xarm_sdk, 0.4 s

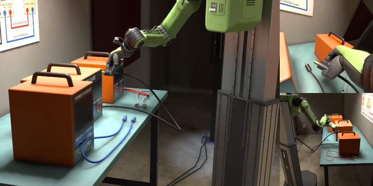R 330 -445 182, 30 -16 -94, -28 -96 7, 20, tips 15 28 124, 23 64 126, 5 63 125, -10 43 55. Base. Camera 1357 1074 588, -60 -76 -27, -79 62 1
arm.set_servo_cartesian([329.7, -445.0, 182.2, 175.7, -19.3, -14.7])
arm.set_gripper_position(179)
arm.move_thumb(14.6, 28.5, 124.1)
arm.move_index(22.8, 64.3, 125.6)
arm.move_middle(5.4, 63.1, 124.8)
arm.move_ring(-10.1, 42.9, 55.3)
base.move(0.0, 0.0, 0.0)

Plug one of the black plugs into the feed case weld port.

arm.set_servo_cartesian([330.2, -445.6, 181.3, 175.7, -19.0, -14.7])
arm.set_gripper_position(46)
arm.move_thumb(18.3, 65.5, 108.1)
arm.move_index(20.4, 43.2, 117.6)
arm.move_middle(5.1, 46.4, 116.7)
base.move(-33.1, -0.7, 2.4)
